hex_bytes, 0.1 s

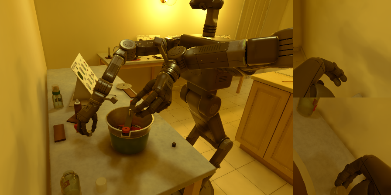R -246 522 696, 0 100 0, -66 0 -75, 17, tips 15 29 124, 24 60 125, 6 63 125, -10 42 57, -22 41 51. L -18 252 468, -75 64 -16, -21 0 98, 44, tips 15 -17 124, 23 -77 126, 6 -76 125, -10 -40 66, -22 -40 60. Base. Camera 584, 2 43 90, 100 -5 0

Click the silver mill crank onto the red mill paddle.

8018017E6800800800FA38008008008008008008008008008008008008008008008008008008008008008A7800800800800800800800800800800800800800800800800800800
